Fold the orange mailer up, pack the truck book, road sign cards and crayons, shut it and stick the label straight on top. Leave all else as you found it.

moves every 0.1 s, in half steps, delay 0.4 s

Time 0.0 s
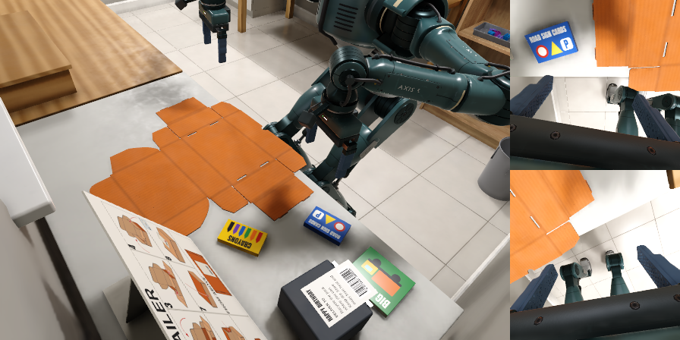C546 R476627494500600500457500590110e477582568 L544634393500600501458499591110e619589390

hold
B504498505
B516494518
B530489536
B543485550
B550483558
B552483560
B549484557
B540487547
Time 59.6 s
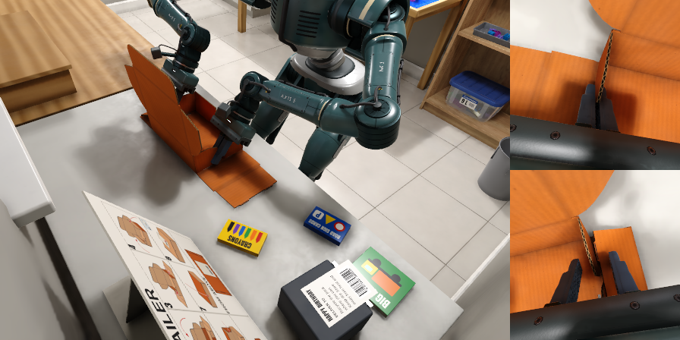C546 R442654457457583464436500577043e430604542 L480661414453579460436500577002e566607391

R539500508525500472500
R541502474525500472500e507492439
R546502457523500474492 L499502496500498500500
R547502463518498478500
R547502479513500483486
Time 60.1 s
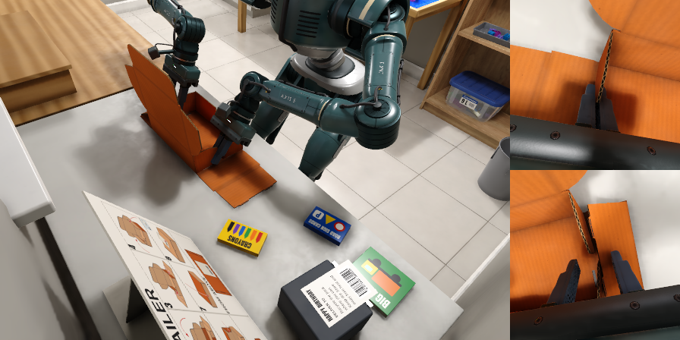C546 R449654463475594478435500576044e429602543 L480661414453579460436500577002e566607391

R548502494508500490500
R546502504505500495500
R541502511
R532500514
R521500512
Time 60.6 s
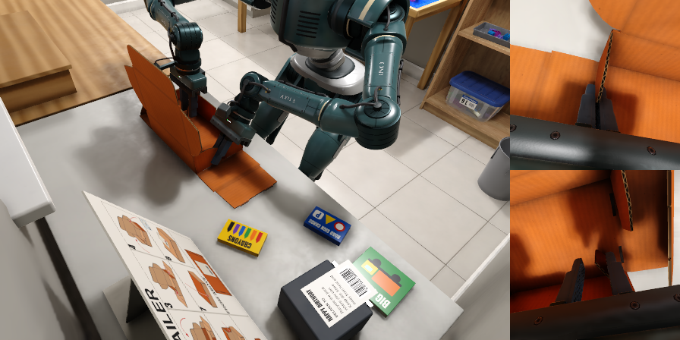C546 R461654455494600495435500576030e432602527 L480661414453579460435500576002e566607391

R510500508
hold
L500502498
hold
hold
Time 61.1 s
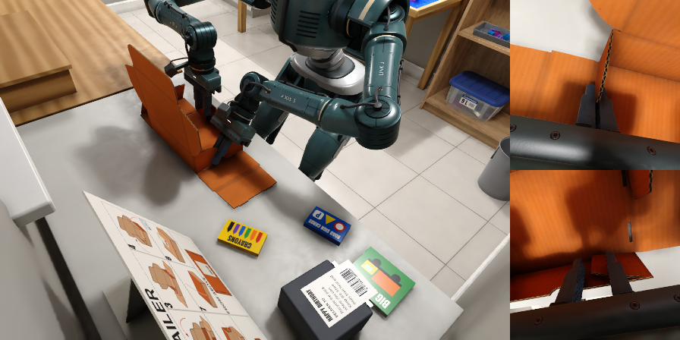C546 R470654458496600496435500576030e434603524 L480661414453579461436500577002e566607391

R487480497497500505490
R474458493492500510500
R469448490488500511500
R466448495488500509540
R447452510480498494500e480478568
R429454524471494478500
R421458534465492471500
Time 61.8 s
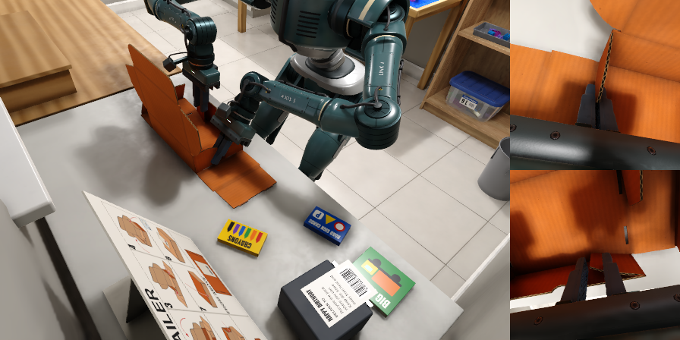C546 R467650458492599493435500576020e433601525 L480661414453579460436500576002e566607391

R421464534462490467540
R427484530459490464540
R434506527455490461540
R440522524453490461538
R444524523457490464500
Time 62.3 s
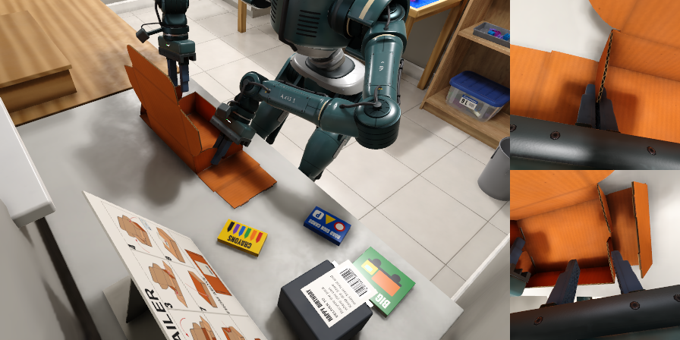C546 R452637462503596471434523571050e428598548 L480661414453579460435500576002e566607391

R464516514473494479500
hold
R502500500498500498500
R502502500500500500500
hold
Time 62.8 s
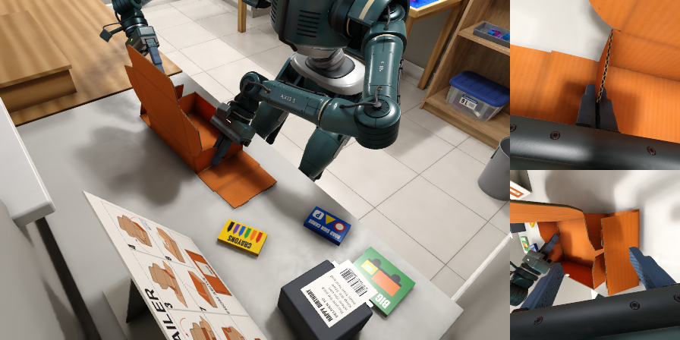C546 R434638469537570439445570546095e434606575 L480661414453579460435500576002e566607391

R507512492 L500502498505500505500
R511524485 L502502498513500512500
R513530483 L502502498515500513500
R513528485 L504502499513500512500
R515528482 L502502500508500508500
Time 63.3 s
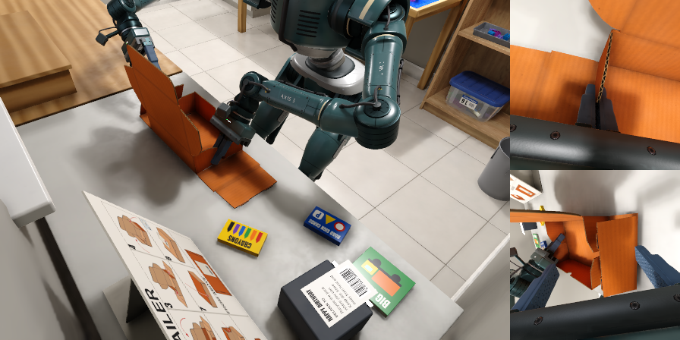C546 R433639470539566436447573542106e435607576 L480661414453579460435500576002e565607391

R518526480e497506484
R518526478
R518522480
R512514489
R503504497
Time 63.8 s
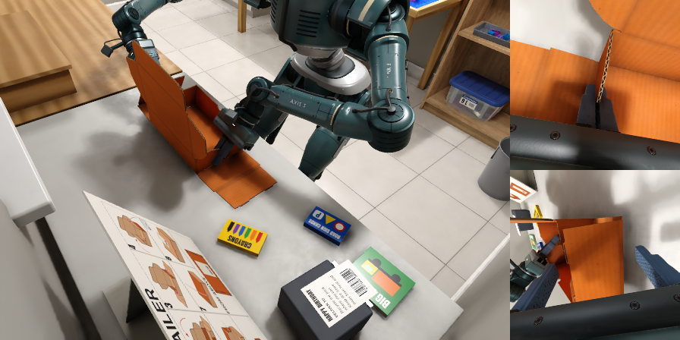C546 R437646466540566436446573542106e435610573 L481661414446578468436486575002e573608390

hold
hold
R503494495
R506488490 L500504500500500500500
R508490490499500504500 L498504500495500497500
R508494490498500509495 L498504500490500492500
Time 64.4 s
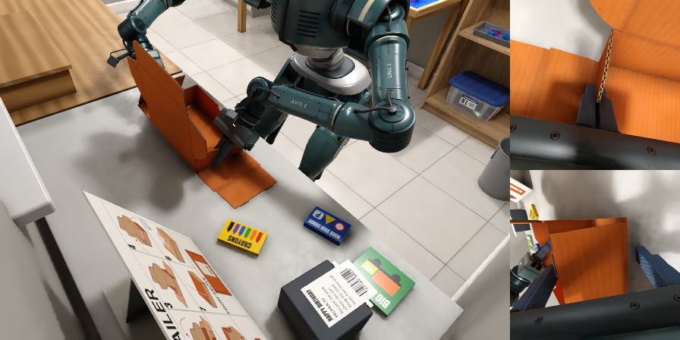C546 R440651462539566436446573542106e434612570 L481661414446578469436486575002e573608390

R510496488497502515500 L498504502487500488500
R511496485498504519489 L498504502485500487500
R513496483498504521500
R511496483499504523492
R511496485500506527500
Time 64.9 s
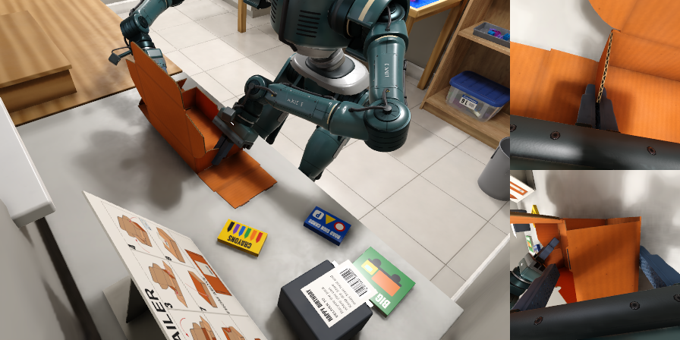C546 R441649460536567435443571542101e434611569 L481661414449579465435492576002e570608390

R511498485500508529491
R507500486500508529500
R505502487502508528492
R503502487504510526500 L500504500497500497500
R501500487504512526486
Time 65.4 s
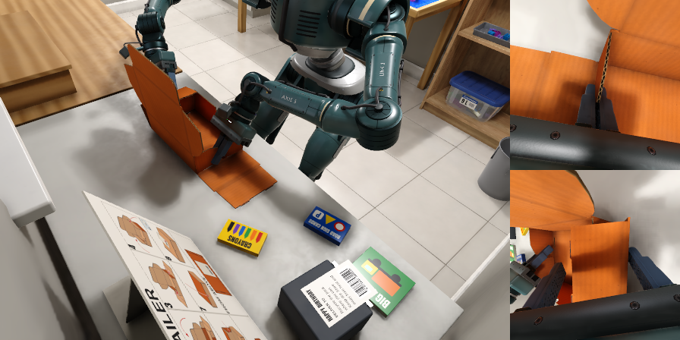C546 R444648456517573434431556545082e433610567 L480661414452579461435499576002e566607391

R498498490505512521500
R496496493505510515500
hold
R498500498503502503500
hold
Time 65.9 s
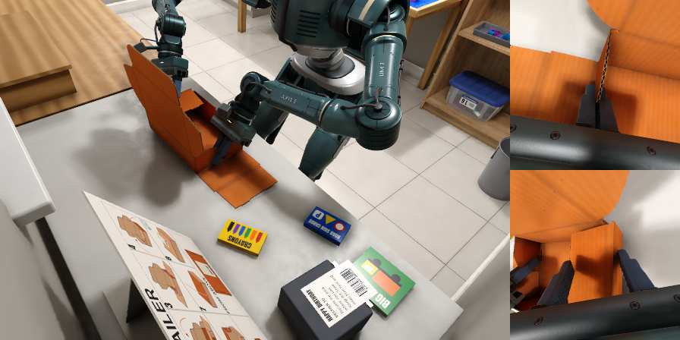C546 R445648452491576435424537553057e432610561 L480661414453579460435499576002e566607391

hold
R504512499510506508500
R508524498520516516497
R511532502527524523500
R506538507530526524493e503504421
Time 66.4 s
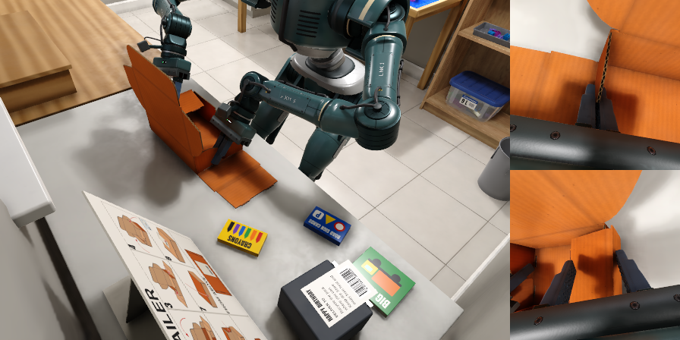C546 R444648451485577438424531557056e431610557 L480661414453579460435500576002e566607391

R498542511522520518500
R493542514515512511486
R487538517
R487528517502502502471
R490514510
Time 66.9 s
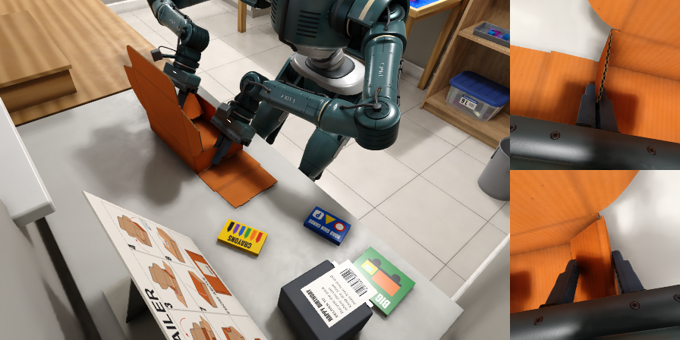C546 R446654452462583458432506573046e432612543 L480661414453579460435500576002e566607391

R492508508
hold
hold
hold
hold
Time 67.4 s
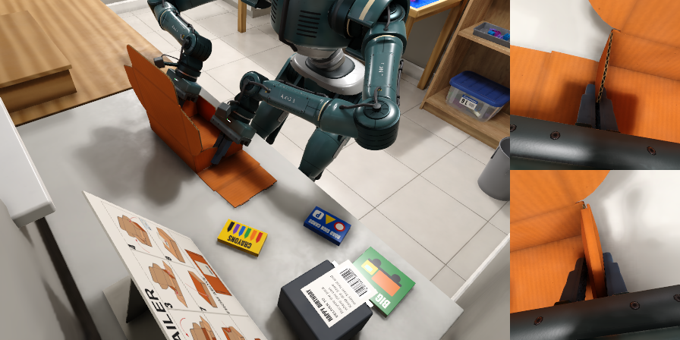C546 R444660455459582461434502575021e432614542 L480661414453579460435500576002e565608391

L500502498
R500510500504500499495
hold
hold
hold
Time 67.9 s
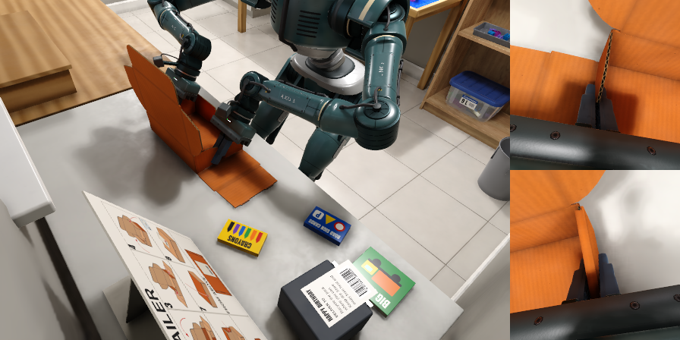C546 R443660456458582462435501576012e432614543 L480661414453579460435500576002e566608391

hold
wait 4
L500502498500500500512
hold
hold
hold
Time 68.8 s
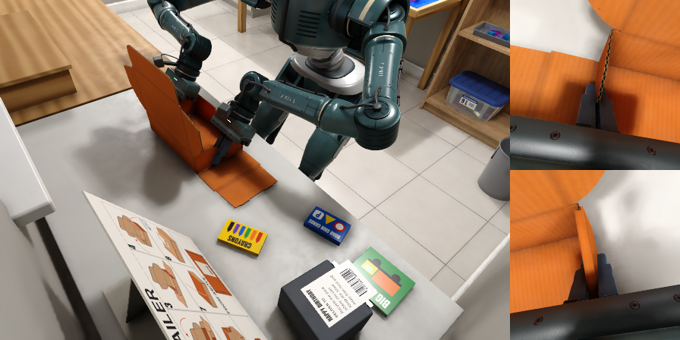C546 R443660456457582463435500576009e432614543 L480661414453579460435500576002e566608391

hold
hold
R502514498
R502520498
R502526498
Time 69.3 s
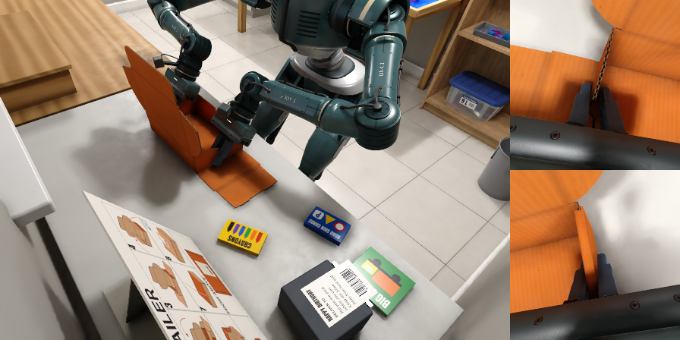C546 R443660456457582463435500576009e432614543 L480661414454579460435500576014e566608391

R502530498
R502536498
R502540498
R502540500502502498504
R500540500502502498506
R502542500502500498505
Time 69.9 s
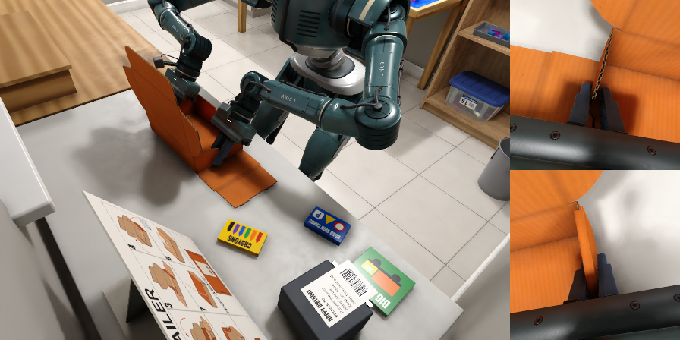C546 R443660456457582463435500576009e432614543 L481661414453579460435500576014e566607391

R500540498
R500540498
R500540498
R500542498
hold
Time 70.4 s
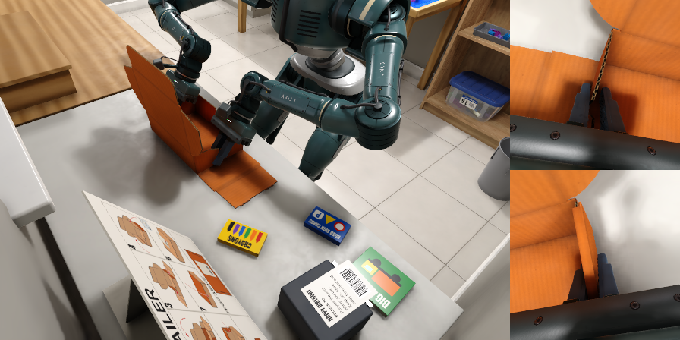C546 R443662456458583464434500576010e433615542 L481661414453579460435500576014e566608391

hold
L513482530518498480516
L524462562536498459500
L508466574543500452500
L488484568541500454500
L489494564535500462500
L503498561526500470500
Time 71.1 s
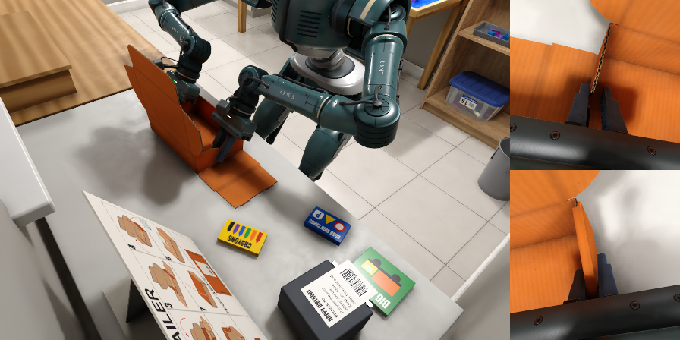C546 R443662456458583464434499575009e433615542 L483658418462586467434500575021e565606391

L513502548517500482500e474498512
L516502535
L513502522
L509502512
hold
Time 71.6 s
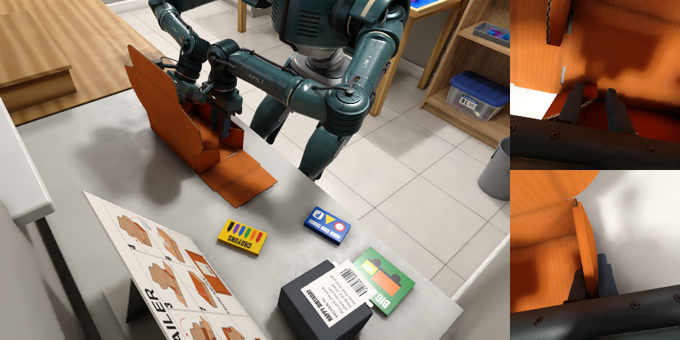C546 R443662456458583464434500575009e433615542 L484654436495600495434501575030e549604396

R498538500 L500496498500500500489
R498522502 L489460476492500510500
R498506502 L483424451486500519471
R498502502500504502500 L504442425489502523500
R500500500500502502500 L530482412493504524500
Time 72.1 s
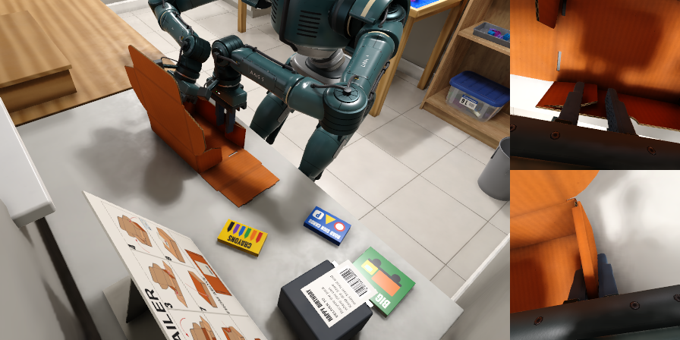C546 R444662455459583463433500574009e433615543 L487654440496600496434500575030e548603396

L543502407497506525500
L543502409498506527500
L543504409498506527500e636500493
L546504410497508525500e632494504
L546504410497508525500e626494515
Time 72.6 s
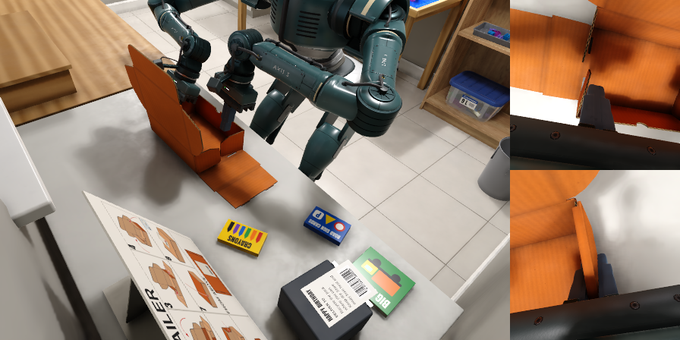C546 R443662456458584464434499575009e433615542 L489643423477597488437494577000e561598390

L544504411497506525500e618492523
L543504409497506525500
L541508415499508525500
R498502500493500495500 L527528439503508522500
R496502501488500490500 L514548468505506515500
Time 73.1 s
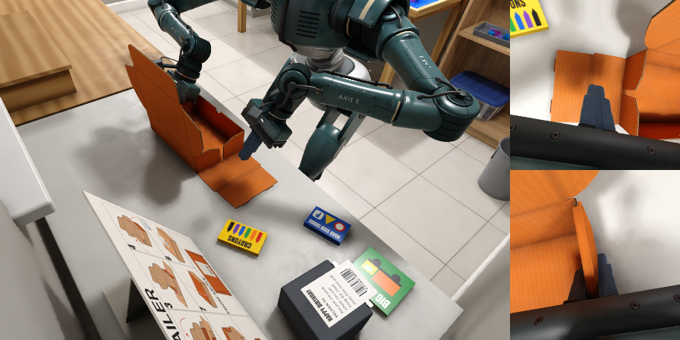C546 R443662456458583464434499575009e433615542 L500644399452587490445480581000e598598389

R497502503485500487500 L502560489506506509500
R497500503485500489500 L498560500506506507500
R498500500490500494500 L497538505
L498512502500502502500
hold
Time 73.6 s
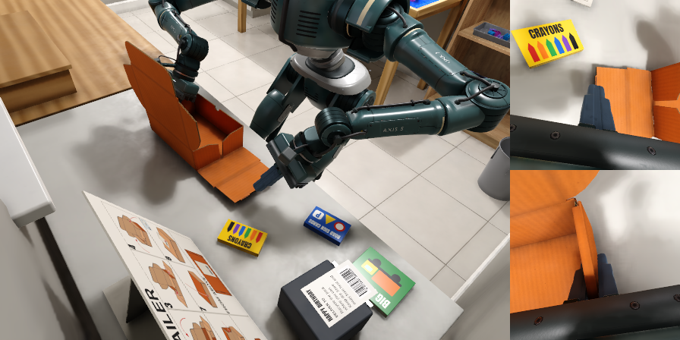C546 R443662456462584460435507575009e432615545 L508651382436577495455468583000e617597395

hold
L488500513
L477496526
L477474526
L482452518500500500510
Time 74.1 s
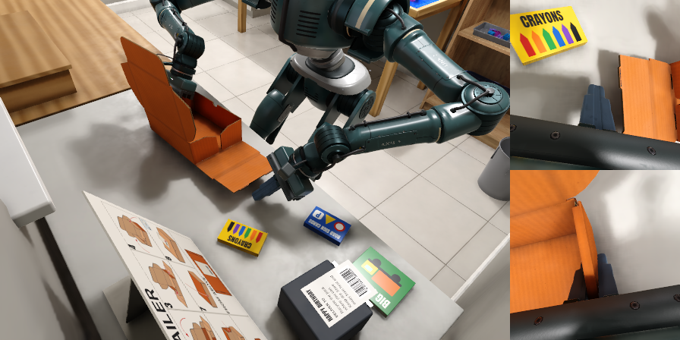C546 R443662456466583455435514575009e433616550 L507658383434575498459465584000e616599395

R500504500503500505500 L480448521502500500509
R503506497510500510500 L474454530502500500520
R505506495511500512500 L465464536
R505504495511500512500 L458470542500500500527
L452478550502502502500e453502484
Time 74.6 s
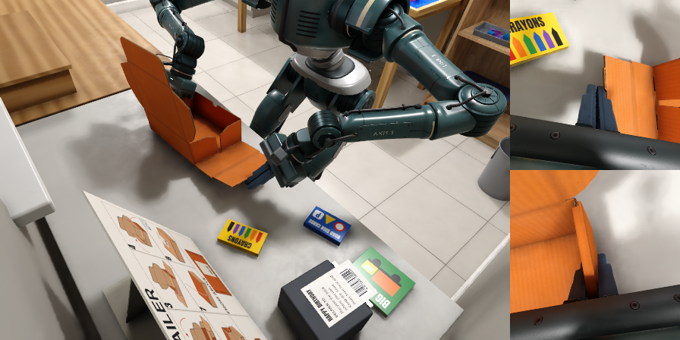C546 R443662457465583456435512575009e432615550 L503650387434575498458466584006e614599394

L448484552503504503523
R502504498498500502500 L446496553
L448508552500500500517
L451518548
L458522542500500500497
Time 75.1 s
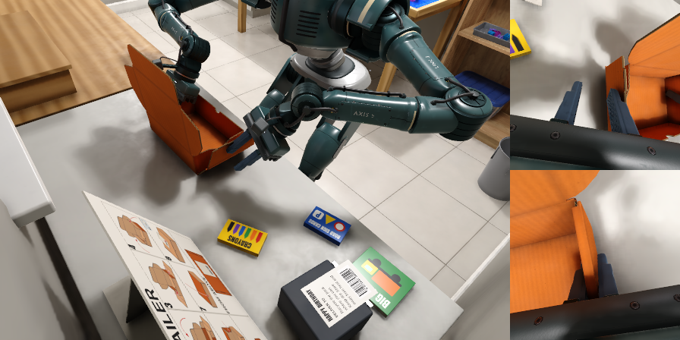C546 R443662456459584465435500576009e433615543 L492642398434575499459464584040e605599391

L464522541497496497500
L468522540492492492500
L480524531484486485500
L493526516479480480497
L503530505474476477500e424500509
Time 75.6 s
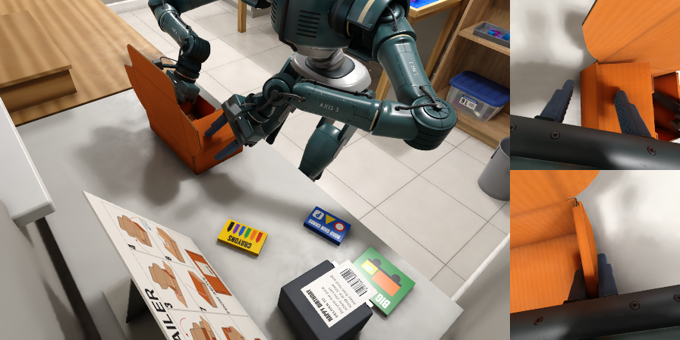C546 R443662456458584465435499576009e433615543 L480645411434575499458465584056e590604389

L508536500472474475493
L511540495477480480500
L514544489487488487486
L517540482
L517530482499498496471
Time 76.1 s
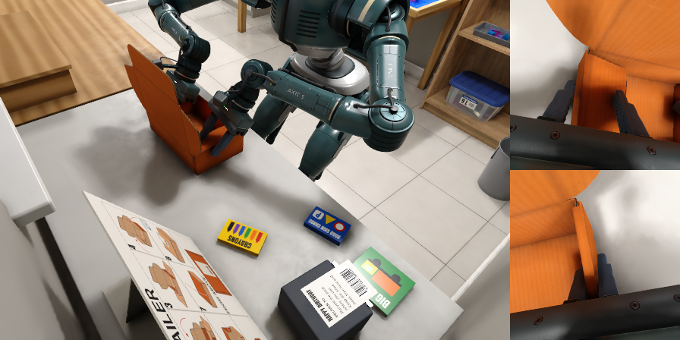C546 R443662456458584465435499576009e433615542 L477651417449582474441488580049e571607390

hold
L510510488
hold
hold
L503514495
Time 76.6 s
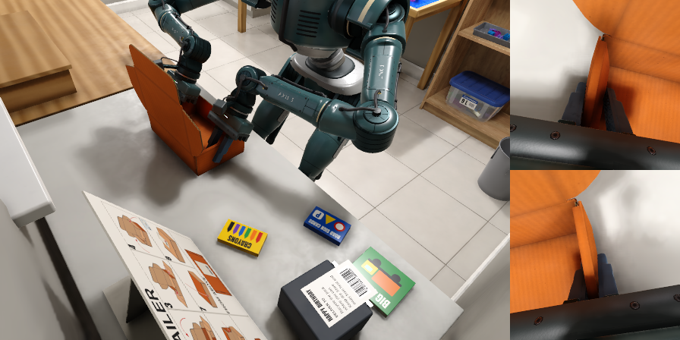C546 R444662456459584465435500576009e433615542 L480658415456582464435498576024e565610392

hold
hold
L500514498499500496497
R496508501 L500516498
R496512501 L500522498
